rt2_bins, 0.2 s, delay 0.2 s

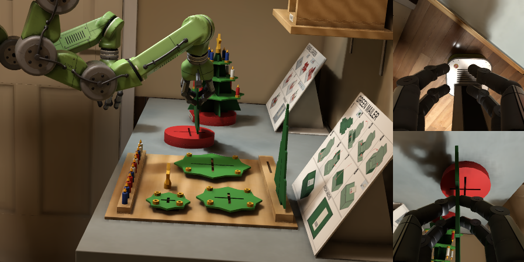R 525 -188 162, 30 41 -86, -88 47 -8, 0, tips 18 -8 144, 18 6 144, -18 6 144, -18 -8 145. L 372 109 89, 0 0 -100, 0 -100 0, 26, tips 18 21 146, 18 -21 147, -18 -21 147, -18 21 147. Base. Camera -507 -1801 578, 52 81 -26, 85 -53 6

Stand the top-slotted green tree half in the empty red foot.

0 130 136 126 128 131 129 255 128 128 128 128 128 128 128 128 128 128 128 128 128 128 128 128 128 128 202 128 128 128 128 128 128 128 128 128 128 128 128 128 128 128
